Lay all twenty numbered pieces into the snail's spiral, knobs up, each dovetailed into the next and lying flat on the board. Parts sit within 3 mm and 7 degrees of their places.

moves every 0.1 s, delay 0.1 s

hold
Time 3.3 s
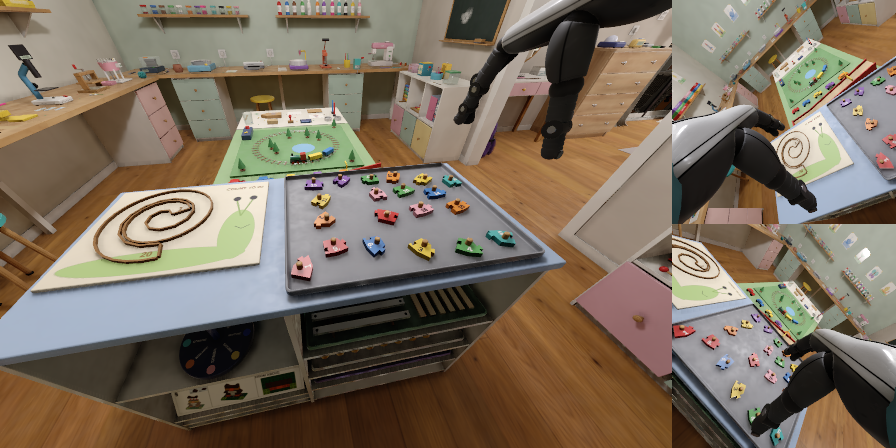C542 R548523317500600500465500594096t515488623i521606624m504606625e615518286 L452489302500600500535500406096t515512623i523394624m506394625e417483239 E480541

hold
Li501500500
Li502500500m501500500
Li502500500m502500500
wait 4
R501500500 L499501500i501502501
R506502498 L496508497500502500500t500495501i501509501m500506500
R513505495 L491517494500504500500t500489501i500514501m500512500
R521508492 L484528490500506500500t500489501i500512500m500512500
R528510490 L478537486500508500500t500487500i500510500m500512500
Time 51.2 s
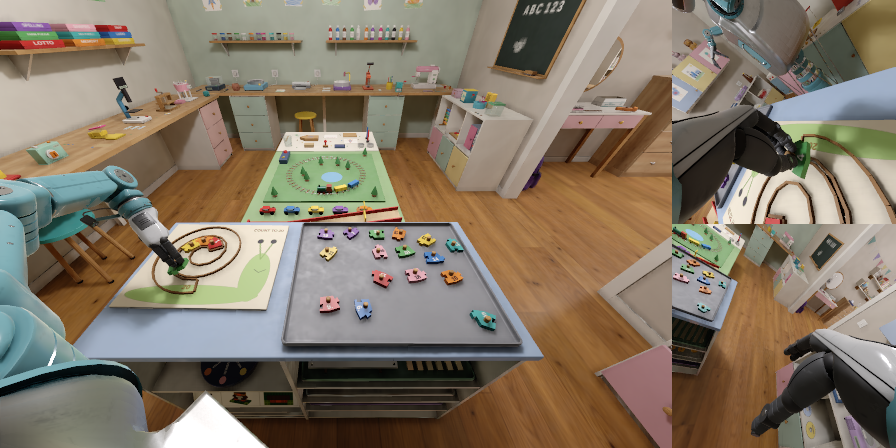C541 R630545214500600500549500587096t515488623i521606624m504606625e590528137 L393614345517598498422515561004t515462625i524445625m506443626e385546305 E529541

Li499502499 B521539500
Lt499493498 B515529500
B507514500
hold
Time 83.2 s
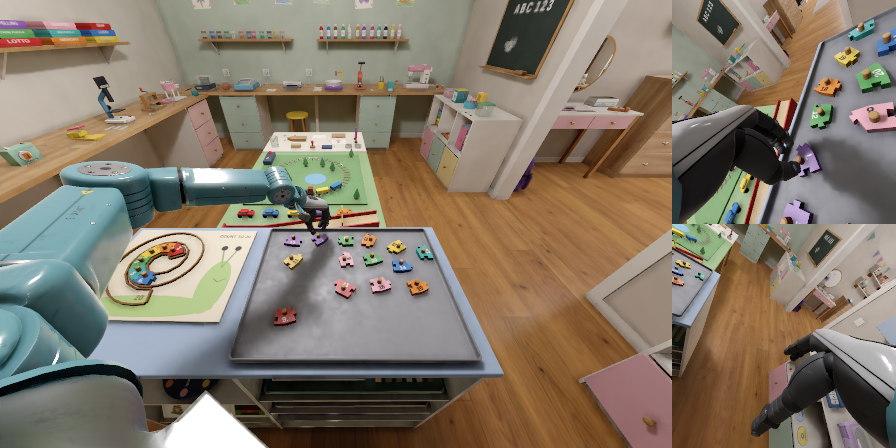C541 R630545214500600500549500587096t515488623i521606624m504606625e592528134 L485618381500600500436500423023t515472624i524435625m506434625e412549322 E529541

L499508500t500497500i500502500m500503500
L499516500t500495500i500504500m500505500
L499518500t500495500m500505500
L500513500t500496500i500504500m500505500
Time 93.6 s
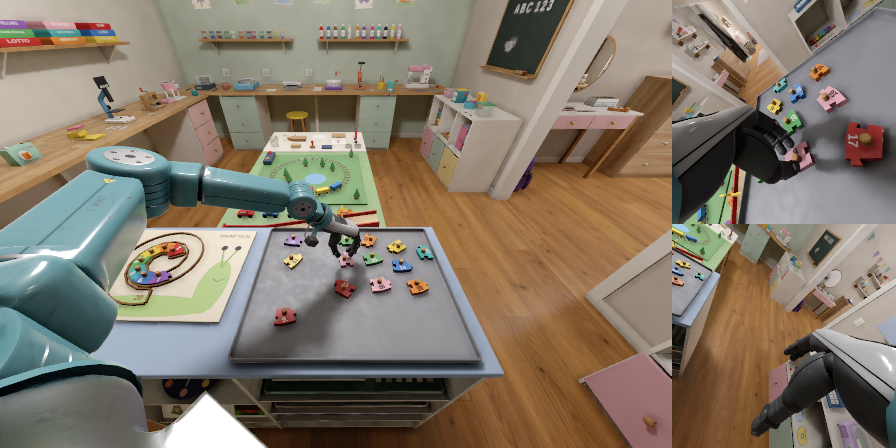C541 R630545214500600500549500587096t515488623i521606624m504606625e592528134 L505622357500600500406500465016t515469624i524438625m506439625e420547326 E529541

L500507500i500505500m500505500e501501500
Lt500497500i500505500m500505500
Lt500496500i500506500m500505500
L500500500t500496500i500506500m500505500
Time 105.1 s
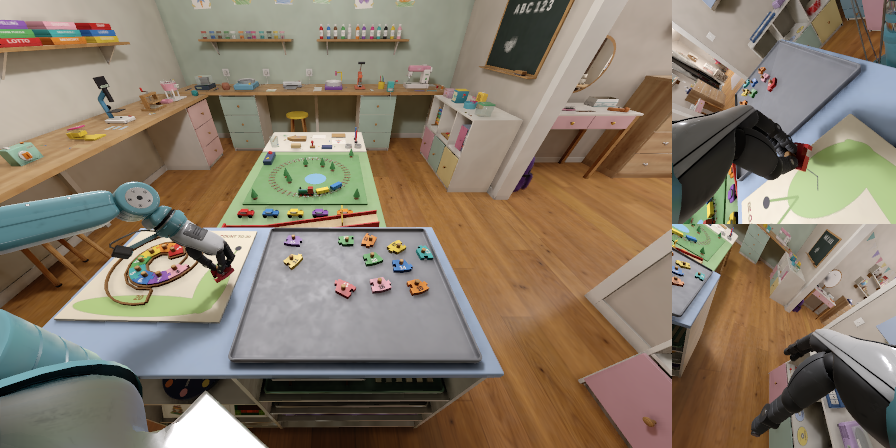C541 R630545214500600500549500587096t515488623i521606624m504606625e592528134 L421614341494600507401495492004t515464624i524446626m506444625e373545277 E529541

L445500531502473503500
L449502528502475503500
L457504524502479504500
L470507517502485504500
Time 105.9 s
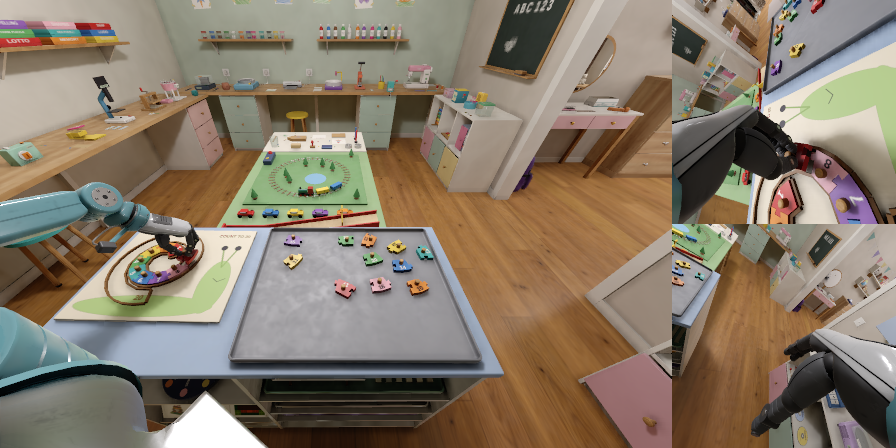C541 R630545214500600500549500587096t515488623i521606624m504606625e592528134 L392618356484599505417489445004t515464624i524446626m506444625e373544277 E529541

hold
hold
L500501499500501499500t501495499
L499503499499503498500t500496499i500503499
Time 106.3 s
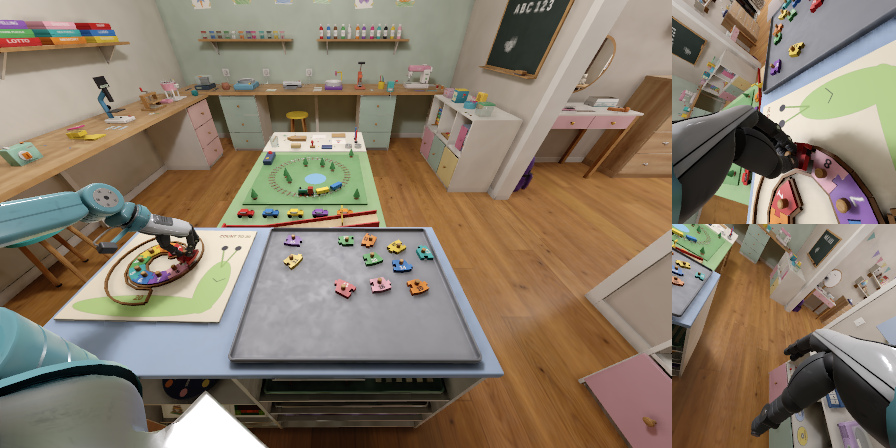C541 R630545214500600500549500587096t515488623i521606624m504606625e592528134 L392619356484599506417489446004t516464624i524446626m506445625e373544277 E529541

L499504500
L500504500m500502499
L500502498i499502499
L500501497500501500500
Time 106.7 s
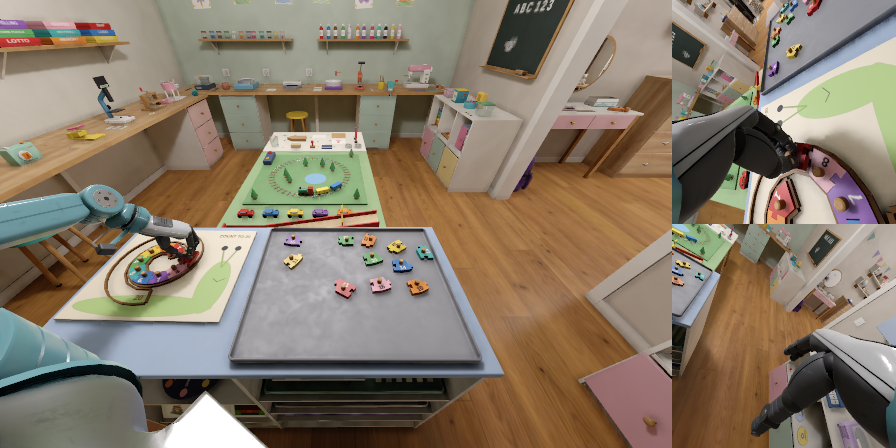C541 R630545214500600500549500587096t515488623i521606624m504606625e592528134 L392620356485599505415490448004t516464624i524447626m506444625e373545277 E529541

L499501498500502500500
L498500501
L498500502500501500500
L498500501
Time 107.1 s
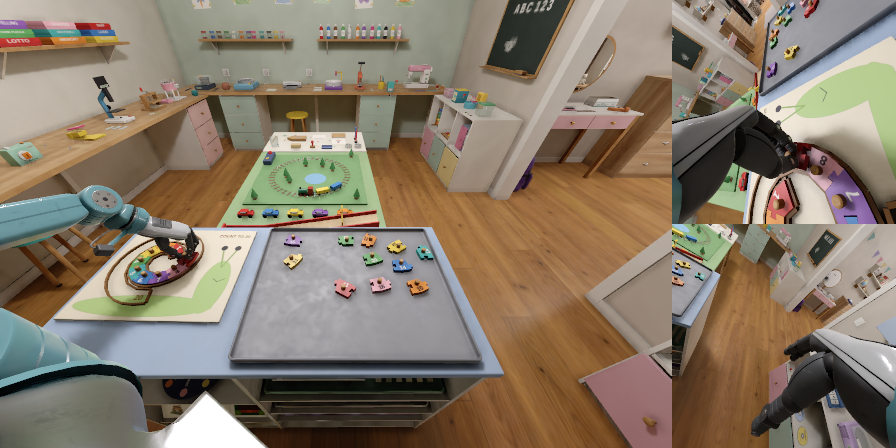C541 R630545214500600500549500587096t515488623i521606624m504606625e592528134 L391620356486599505414490450004t516464624i524446625m506444625e373545278 E529541

L498501500
L499502500499500499500
L499504501497500497500
L499504502495500496500
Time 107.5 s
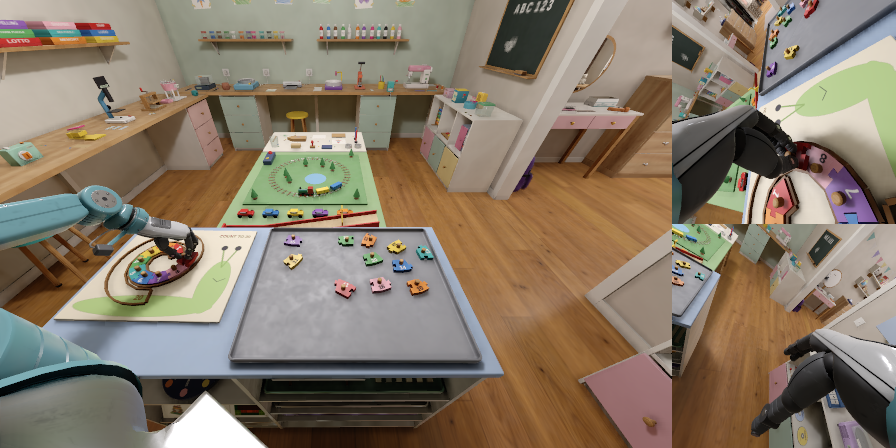C541 R630545214500600500549500587096t515488623i521606624m504606625e592528134 L390621356487599504414491450004t516464624i524446625m506444625e374545278 E529541

L500502502496500496500
L501501501498500496500
L501501500500500496500
L499502500500500495500
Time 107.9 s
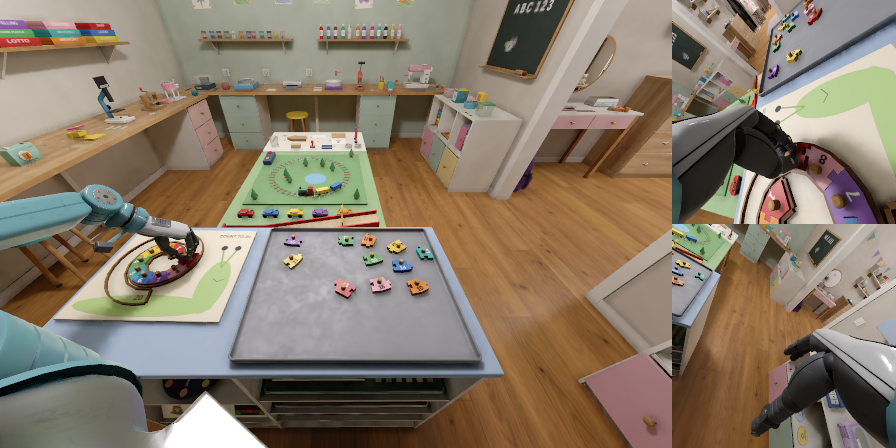C541 R630545214500600500549500587096t515488623i521606624m504606625e592528134 L391622356493600500413494450004t515464624i524446625m506444625e375546282 E529541

L498502500499500494500
L498503500499500494500
L498504500500500495500
L498504500t501495498
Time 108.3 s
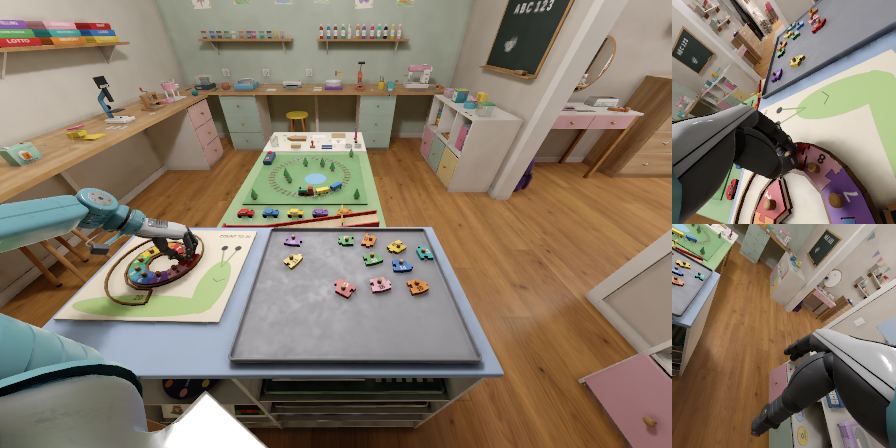C541 R630545214500600500549500587096t515488623i521606624m504606625e592528134 L390623356502600499413501450004t515464624i524446625m506444625e376547284 E529541

L499503500
Lt500494498
Lm500503499
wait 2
Lt500497499i500501499m500501499
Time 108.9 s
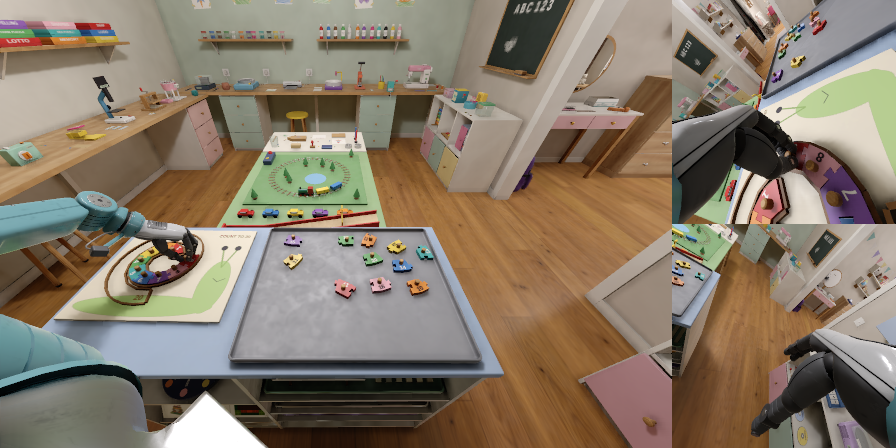C541 R630545214500600500549500587096t515488623i521606624m504606625e592528134 L390624356502600499413502450004t515464624i524446625m507445625e376547284 E529541

L500499500t500499500i500501500m499500500
Lt500501500i500499500m500499500
L500498500t500502500i500498500m500498500
L500498500t500503500i500497500m500497500
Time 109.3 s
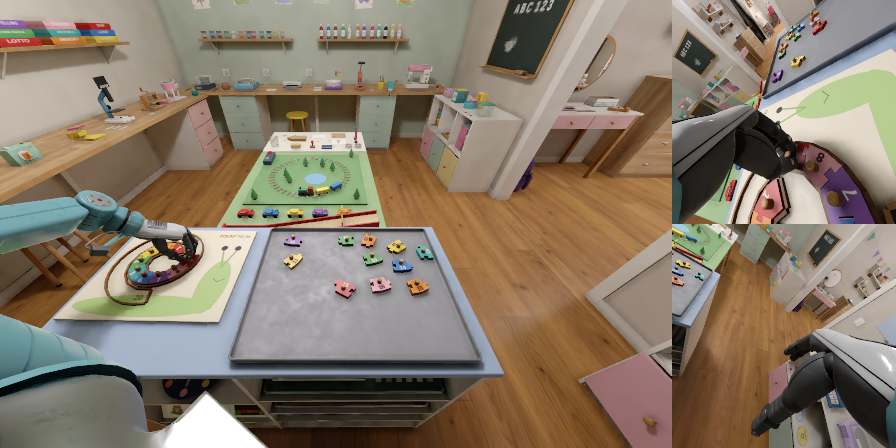C541 R630545214500600500549500587096t515488623i521606624m504606625e592528134 L390624356502600499413501450006t515465624i524446625m506443626e376547284 E529541

L500496500t500503500i500497500m500497500
L500492500t500507500i500490500m500492500
L503487500t500505500
L514483498500501500500t500503500
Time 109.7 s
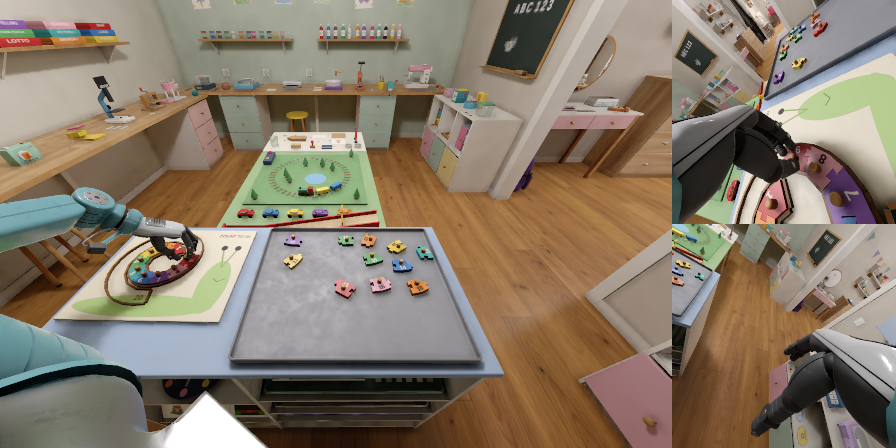C541 R630545214500600500549500587096t515488623i521606624m504606625e592528134 L390621356502600499413501450017t515470624i524439625m506438625e375546283 E529541

L528483496
L544489494500501500500e496500491
L556495494500502500500e499500497
L562499493500502500500e502497503
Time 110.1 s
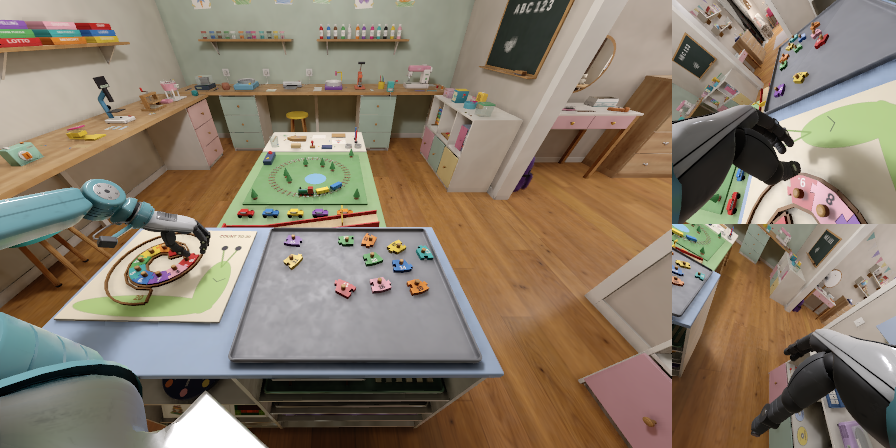C541 R630545214500600500549500587096t515488623i521606624m504606625e592528134 L404616354502600499413501452023t515472624i524434625m506434626e374546279 E529541

L563500492500502500500e503496509
L564500492e506497514
L565499493500502499500e508498520
L564500492500502499500
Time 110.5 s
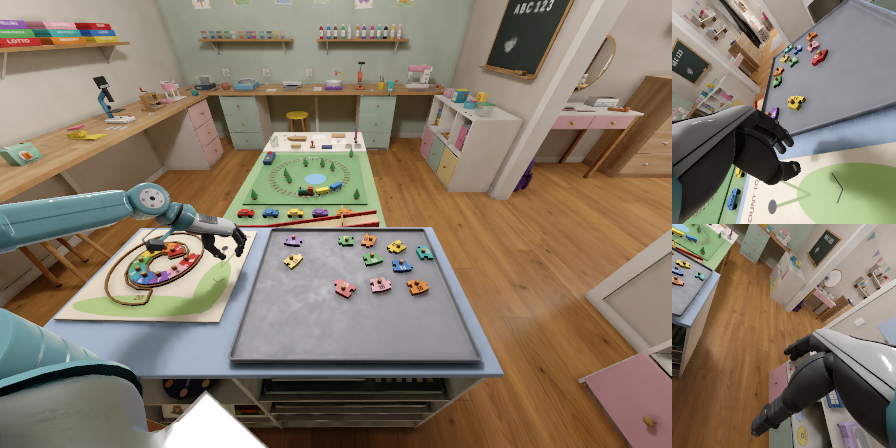C541 R630545214500600500549500587096t515488623i521606624m504606625e592528134 L430616352501600499411501454023t515472624i524434625m506434626e375545283 E529541

L564500492500502500500
L564500491500502500500
L564500491
L564499492500502499500
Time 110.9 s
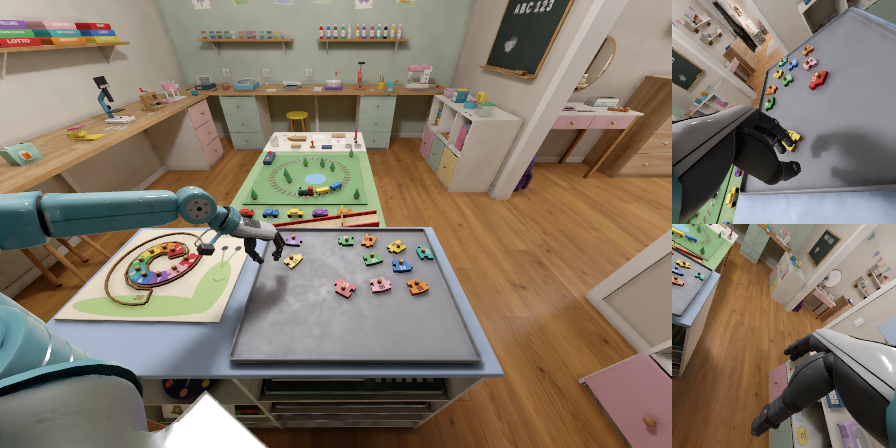C541 R630545214500600500549500587096t515488623i521606624m504606625e592528134 L460616348501600499410500457023t515472624i524434625m506434626e383544298 E529541

L564500492
L564500492500502500500e537501539
L564500492e542500538
L564499493500502500500
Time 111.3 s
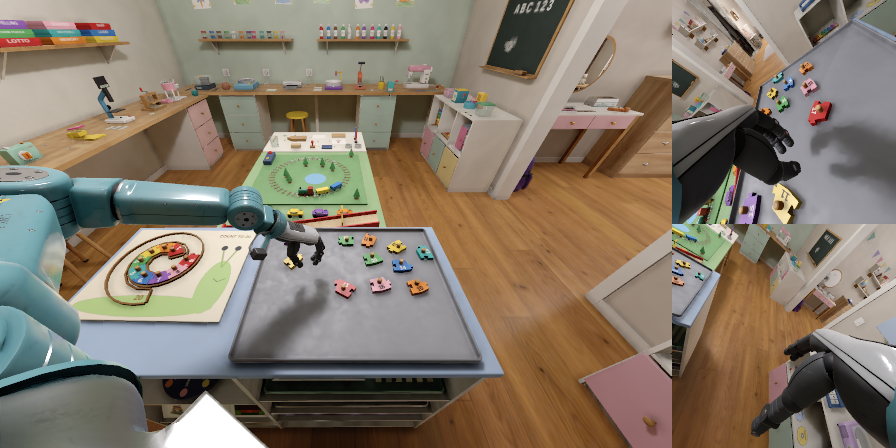C541 R630545214500600500549500587096t515488623i521606624m504606625e592528134 L487615344500600499409500459023t515472624i524434625m506434626e399545314 E529541

L564500492
L564500492501501500500
L564500492501502500500e556504523
L564500492e557504518
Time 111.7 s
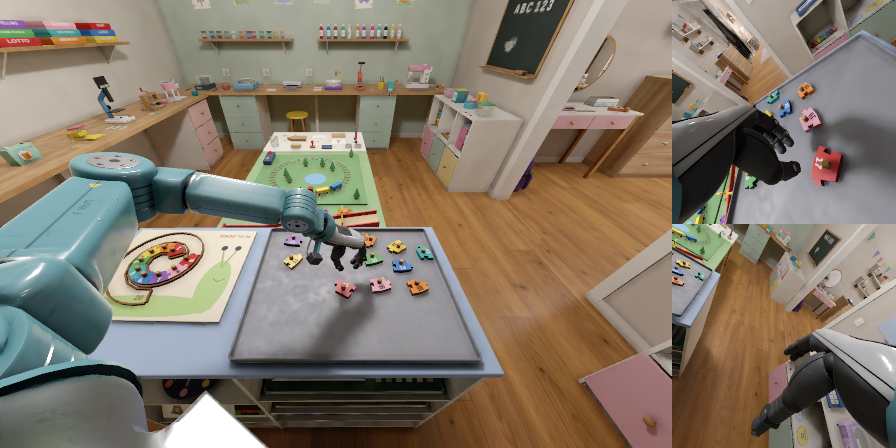C541 R630545214500600500549500587096t515488623i521606624m504606625e592528134 L510616341500600500408500461023t515472624i524434625m506434626e415547324 E529541

L563499493500502499500e559504513
L561500492500502499500e558504508
L558499493
L551500494501501500500
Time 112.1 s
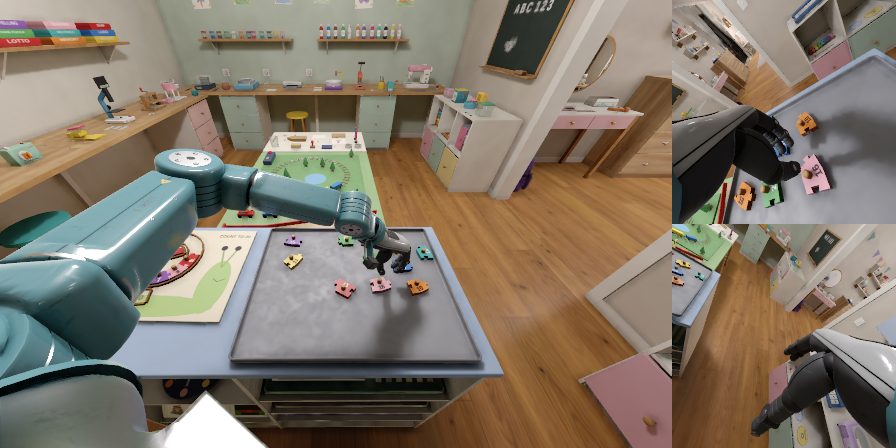C541 R630545214500600500549500587096t515488623i521606624m504606625e592528134 L539615338500600499407500464023t515472624i524434625m506434626e446549330 E529541

L542502495501501500500
L528506497
L515509498
L506507500
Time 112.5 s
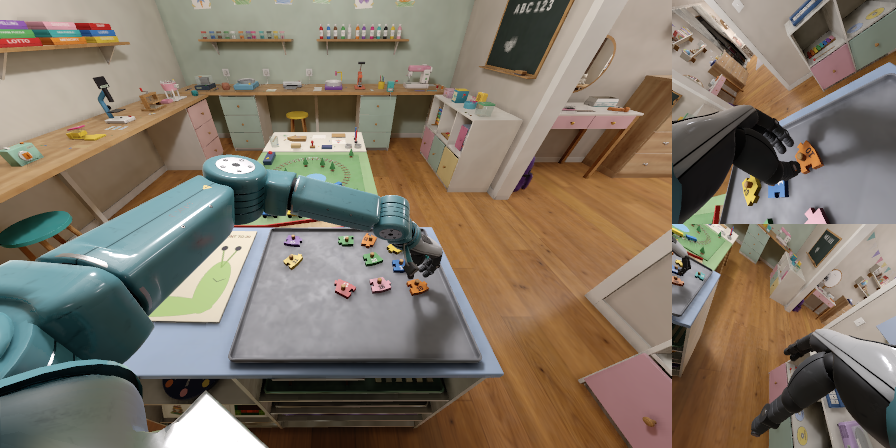C541 R630545214500600500549500587096t515488623i521606624m504606625e592528134 L552618336500600500406500465023t515472624i524434625m506434626e459551329 E529541

hold
L500500500500501500500
hold
hold
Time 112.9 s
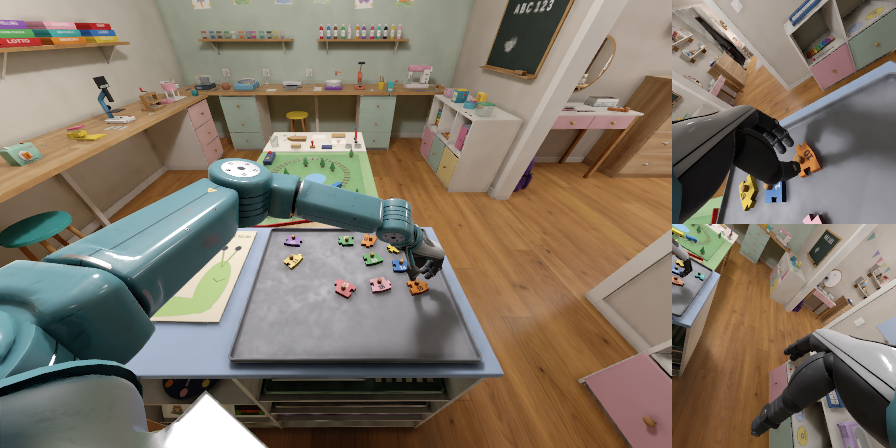C541 R630545214500600500549500587096t515488623i521606624m504606625e592528134 L553618336500600500406500466023t515472624i524434625m506434626e459552329 E529541

hold
L500508500t500495500i500505500m500506500
L500516500
L500518500i500505500m500506500
L500513500t500496500i500505500m500506500
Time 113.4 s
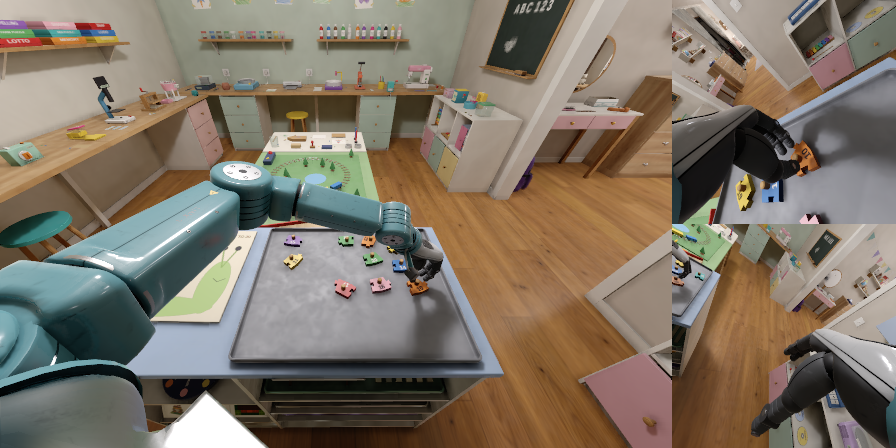C541 R630545214500600500549500587096t515488623i521606624m504606625e592528134 L553621336500600500406500466016t515469624i524438625m506438626e460554328 E529541

L500507500t500496500i500505500m500506500
Li500505500m500506500e501498500
Lt500496500i500506500m500506500
Lt500501500i499506500m500501499
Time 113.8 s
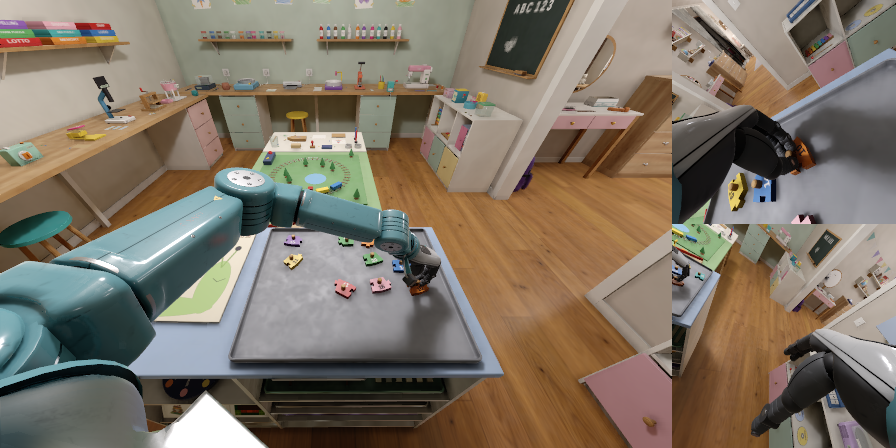C541 R630545214500600500549500587096t515488623i521606624m504606625e592528134 L553625336500600500406500466006t515465624i524443626m506445626e460555328 E529541

L500501499t500497499i499502499m500502499
Lt501492497i499502498m500503498
Lt501492498i499500499m500502499
Lt501494498m500501499
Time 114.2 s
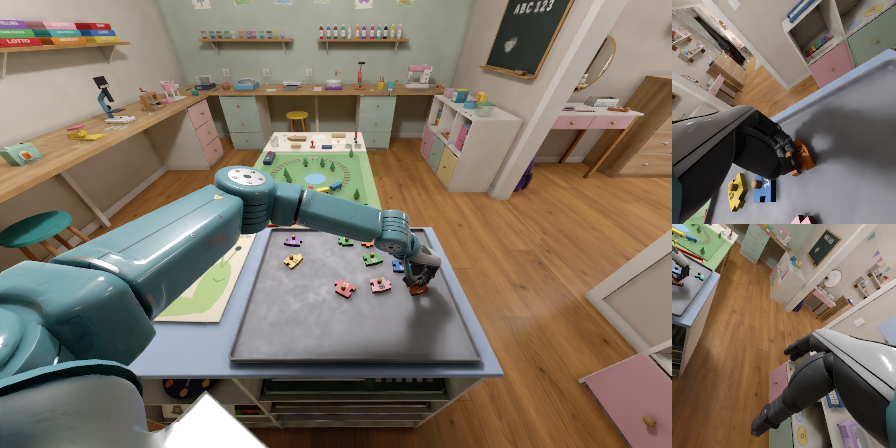C541 R630545214500600500549500587096t515488623i521606624m504606625e592528134 L553625336500600500406500466004t515465624i524445625m507447625e460555328 E529541

L500499500t500496499i499502499
L500491501m500502499
L497482501500499500500t500496499
L486475503501496500500
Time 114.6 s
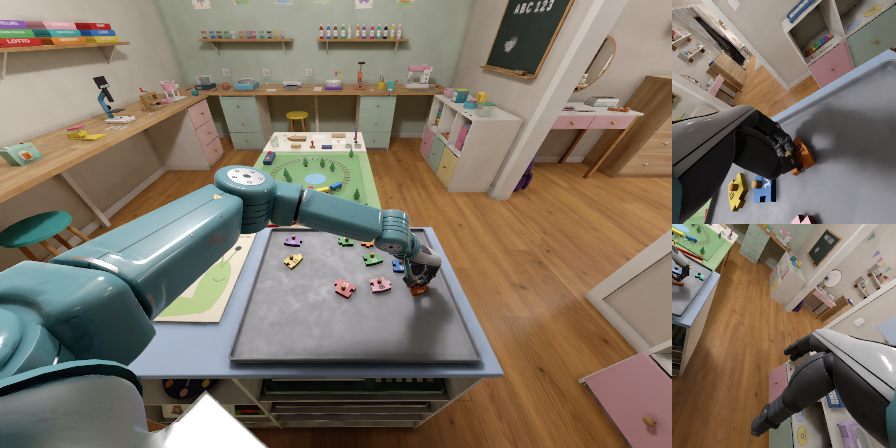C541 R630545214500600500549500587096t515488623i521606624m504606625e592528134 L553623336500600500406500466004t515464624i524444625m507446625e459553328 E529541

L472475505502492500500t500495499
L456483509502488500500
L444492511501485501500t500494498i499503499e451492502
L438498512501483501500m499503499e447494498
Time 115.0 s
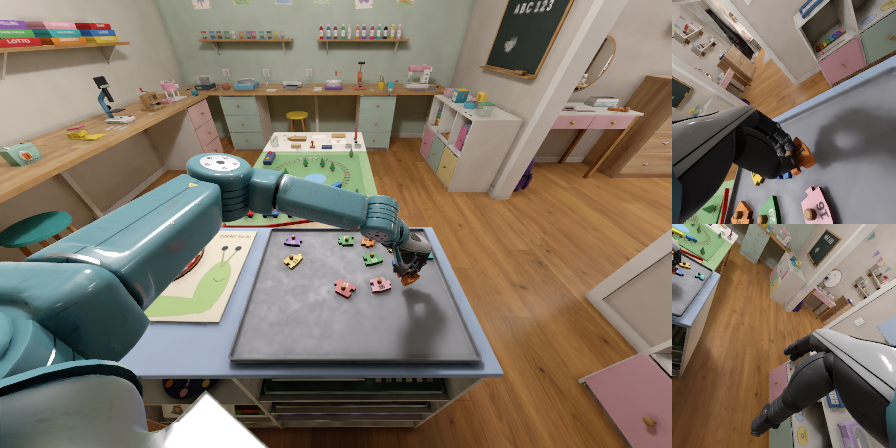C541 R630545214500600500549500587096t515488623i521606624m504606625e592528134 L539614339500600502411501454004t515464624i524444625m507446625e443549330 E529541

L436500511501483501500e446497494
L436501511501482501500i500504499e447499490
L436501512501482502500e448499486
L436500512501483502500e450498482
